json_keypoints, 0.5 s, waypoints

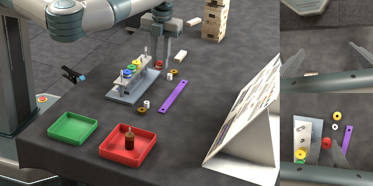R 633 -171 76, 1 0 -100, 100 -9 1, 29. L 455 147 151, 0 0 -100, 0 100 0, 128. Camera 1017 -1491 843, -27 79 -54, 94 34 2
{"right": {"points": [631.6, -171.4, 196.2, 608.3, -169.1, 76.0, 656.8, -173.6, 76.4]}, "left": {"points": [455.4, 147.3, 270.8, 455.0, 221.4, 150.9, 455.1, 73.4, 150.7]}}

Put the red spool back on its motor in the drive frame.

{"right": {"points": [565.2, -168.9, 226.9, 555.2, -168.1, 106.9, 575.1, -169.9, 106.9]}, "left": {"points": [455.1, 147.1, 270.9, 454.9, 221.3, 151.0, 455.0, 73.3, 150.8]}}
